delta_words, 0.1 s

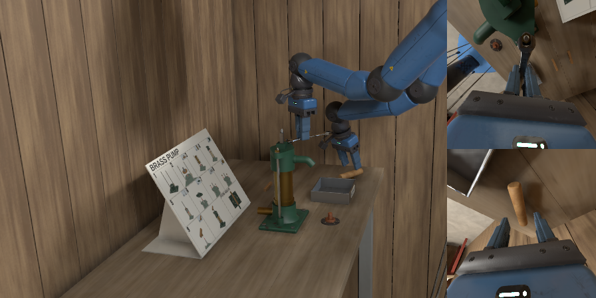R 434 650 1980, 29 94 19, -56 0 83, 52. L 224 460 1717, 0 100 0, -42 0 91, 13. Base. Camera 1497, -2 27 96, 100 6 0

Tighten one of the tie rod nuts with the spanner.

R right 0 L left 3 up 1 ccw 1 close 13 B500500500
